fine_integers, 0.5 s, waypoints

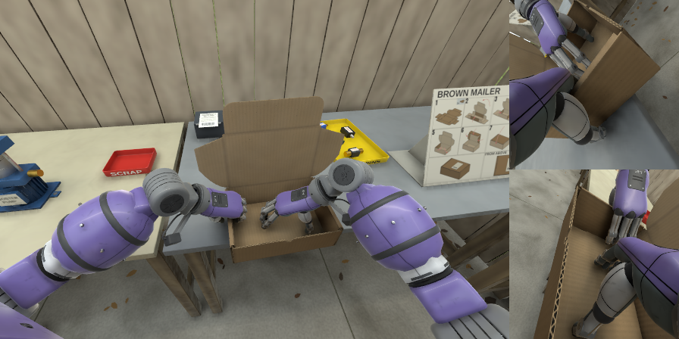R 492 45 795, 0 2 -100, -17 99 2, 96, tips 16 -9 122, 21 105 124, 4 109 125, -12 107 122. L 461 199 802, 30 17 -94, -48 88 0, 24, tips 15 -28 125, 21 -70 125, 4 -62 126, -13 -68 121. Base. Head 19 42. Camera 177 27 1276, 70 24 -67, 33 -95 0
49202,4542,79524,-2642,31242,362,9600,1564,-892,12214,2141,10536,12436,423,10857,12514,-1238,10688,12186,46110,19883,80172,-6990,27118,1270,2366,1508,-2752,12450,2101,-6993,12540,421,-6244,12581,-1277,-6843,12127,0,0,0,3315,7362

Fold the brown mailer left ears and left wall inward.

49190,4345,78931,-2636,31280,129,8588,1561,-808,12227,2135,10557,12435,320,10003,12614,-1232,10685,12189,46141,19911,80150,-6990,27125,1271,1052,1520,-3601,12452,2099,-6025,12544,420,-6100,12496,-1276,-6071,12128,0,-1,0,3310,7362
